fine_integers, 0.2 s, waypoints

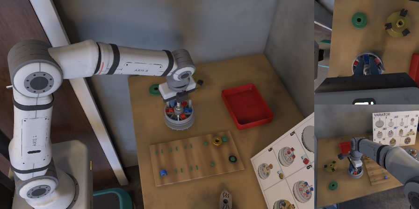R 529 185 80, -5 22 -97, 97 24 0, 16. Camera 435 -421 829, 3 63 -78, 98 -16 -9
52923,18536,7997,-18170,-23277,-2124,1596

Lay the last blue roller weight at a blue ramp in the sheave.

52920,18037,11476,-18238,-23243,-2006,1596
